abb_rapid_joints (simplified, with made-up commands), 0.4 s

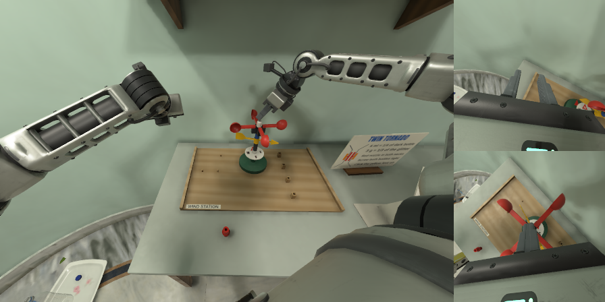R joints 120 74 -121 98 -76 57 -14, 503 -359 265, 42 27 -87, 55 -83 0, 0. L joints 79 8 -74 86 -147 81 63, 590 -51 300, 75 -13 -65, -17 -98 0, 35. Torso joints 469. Base. Head -26 43. Camera 115 -36 547, 66 -32 -68, -43 -90 0
T_ROB_R: MoveAbsJ [119.6,73.7,-121.4,97.9,-75.7,57.0,-14.0], v10, fine, tool0;
T_ROB_R: g_MoveTo 0.0;
T_ROB_L: MoveAbsJ [79.0,7.8,-73.7,86.1,-146.8,80.9,63.4], v10, fine, tool0;
T_ROB_L: g_MoveTo 35.0;
Set_torso [468.7];
Set_base [0.0,0.0,0.0];
Set_head [-25.8,43.0];

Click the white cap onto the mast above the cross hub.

T_ROB_R: MoveAbsJ [118.1,73.6,-121.8,97.9,-76.1,55.3,-14.2], v30, fine, tool0;
T_ROB_L: MoveAbsJ [78.9,7.7,-73.7,85.8,-146.7,80.7,63.3], v10, fine, tool0;
